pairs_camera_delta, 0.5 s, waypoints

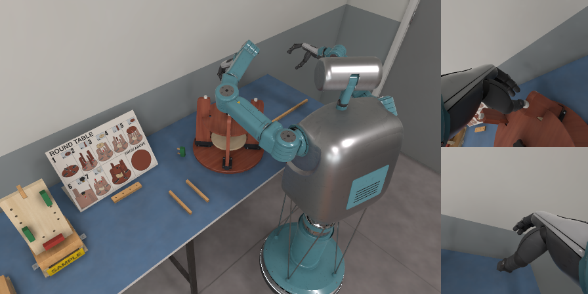R 377 -453 1676, -66 42 62, -35 -91 24, 81, tips 15 -2 124, 21 95 126, 4 94 125. L 39 -328 1595, -1 71 71, 88 34 -33, 19, tips 15 -30 124, 21 -65 126, 4 -65 125. Base. Camera 1216, 2 -72 -70

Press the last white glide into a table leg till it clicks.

R: position x=-1 y=-1 z=+2 rotation rx=-0.1 ry=+0.1 rz=-0.1 grip=-1 thumb thumb_x=+0 thumb_y=+0 thumb_z=+0 index index_x=+0 index_y=+0 index_z=+0 middle middle_x=+0 middle_y=+0 middle_z=+0 | L: position x=-4 y=-12 z=-7 rotation rx=-0.3 ry=+0.0 rz=+0.2 grip=+11 thumb thumb_x=+0 thumb_y=+9 thumb_z=+1 index index_x=+0 index_y=-5 index_z=+0 middle middle_x=+0 middle_y=-6 middle_z=+0
